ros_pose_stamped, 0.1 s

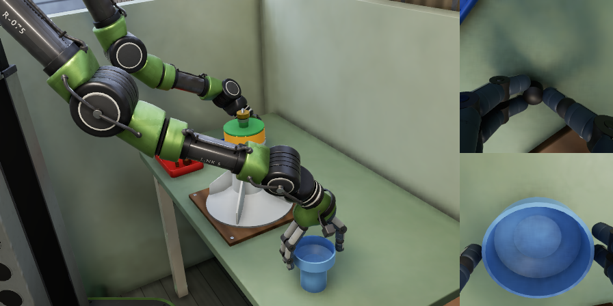R 647 -149 89, 0 0 -100, -93 -37 0, 104, tips 0 -61 145, 12 60 147, -12 60 147. L 487 395 24, 0 0 -100, 95 -31 0, 11, tips 0 14 145, 12 -14 146, -12 -15 146. Base. Camera 580 -921 759, -11 87 -47, 99 8 -8
right_pose: {position: {x: 0.6467, y: -0.1488, z: 0.0888}, orientation: {x: 0.828, y: -0.560, z: -0.001, w: 0.001}}
right_gripper: {position: 0.1036}
right_thumb: {thumb_x: 0.0000, thumb_y: -0.0608, thumb_z: 0.1453}
right_index: {index_x: 0.0115, index_y: 0.0603, index_z: 0.1469}
right_middle: {middle_x: -0.0115, middle_y: 0.0597, middle_z: 0.1469}
left_pose: {position: {x: 0.4868, y: 0.3947, z: 0.0235}, orientation: {x: 0.810, y: 0.587, z: 0.000, w: 0.001}}
left_gripper: {position: 0.0114}
left_thumb: {thumb_x: 0.0000, thumb_y: 0.0140, thumb_z: 0.1451}
left_index: {index_x: 0.0115, index_y: -0.0143, index_z: 0.1464}
left_middle: {middle_x: -0.0115, middle_y: -0.0147, middle_z: 0.1465}
base: {forward: 0.0000, left: 0.0000, turn_left: 0.000}

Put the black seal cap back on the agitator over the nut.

right_pose: {position: {x: 0.6465, y: -0.1488, z: 0.0889}, orientation: {x: 0.828, y: -0.560, z: -0.001, w: 0.001}}
right_gripper: {position: 0.1038}
right_thumb: {thumb_x: 0.0000, thumb_y: -0.0609, thumb_z: 0.1453}
right_index: {index_x: 0.0115, index_y: 0.0606, index_z: 0.1469}
right_middle: {middle_x: -0.0115, middle_y: 0.0594, middle_z: 0.1470}
left_pose: {position: {x: 0.4872, y: 0.3663, z: 0.0615}, orientation: {x: 0.820, y: 0.573, z: 0.000, w: 0.001}}
left_gripper: {position: 0.0000}
left_thumb: {thumb_x: 0.0000, thumb_y: 0.0095, thumb_z: 0.1437}
left_index: {index_x: 0.0115, index_y: -0.0103, index_z: 0.1453}
left_middle: {middle_x: -0.0115, middle_y: -0.0107, middle_z: 0.1453}
base: {forward: -0.0001, left: 0.0002, turn_left: 0.000}
